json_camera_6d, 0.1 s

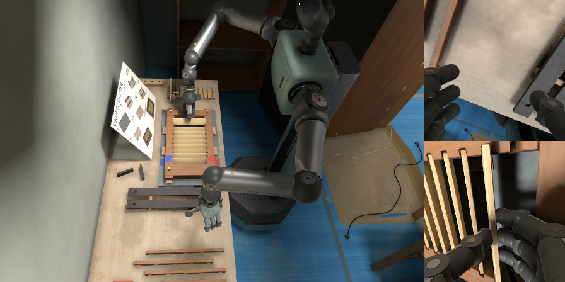R -120 -122 1603, -3 92 39, -10 -39 91, 0, tips 0 -9 145, 23 8 146, 0 8 146, -23 8 146. L -21 301 1211, -8 58 81, -42 -76 50, 72, tips 0 46 145, 23 -44 147, 0 -44 146, -23 -44 147. Base. Camera 1289, 9 -59 -81
{"right": {"position": [-0.120, -0.122, 1.603], "rotation": [-0.994, 0.010, -0.109, -0.104, -0.394, 0.913], "gripper": 0.000, "thumb": [0.000, -0.009, 0.145], "index": [0.023, 0.008, 0.146], "middle": [0.000, 0.008, 0.146], "ring": [-0.023, 0.008, 0.146]}, "left": {"position": [-0.021, 0.301, 1.211], "rotation": [-0.902, 0.300, -0.309, -0.423, -0.757, 0.498], "gripper": 0.072, "thumb": [0.000, 0.046, 0.145], "index": [0.023, -0.044, 0.147], "middle": [0.000, -0.044, 0.146], "ring": [-0.023, -0.044, 0.147]}, "base": [0.000, 0.000, 0.000]}

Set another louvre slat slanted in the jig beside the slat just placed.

{"right": {"position": [-0.120, -0.118, 1.604], "rotation": [-0.994, 0.002, -0.111, -0.103, -0.393, 0.914], "gripper": 0.000, "thumb": [0.000, 0.018, 0.129], "index": [0.023, -0.008, 0.139], "middle": [0.000, -0.007, 0.139], "ring": [-0.023, -0.006, 0.140]}, "left": {"position": [-0.021, 0.300, 1.211], "rotation": [-0.902, 0.300, -0.309, -0.423, -0.757, 0.499], "gripper": 0.072, "thumb": [0.000, 0.047, 0.145], "index": [0.023, -0.045, 0.147], "middle": [0.000, -0.044, 0.147], "ring": [-0.023, -0.045, 0.147]}, "base": [0.000, 0.000, 0.000]}
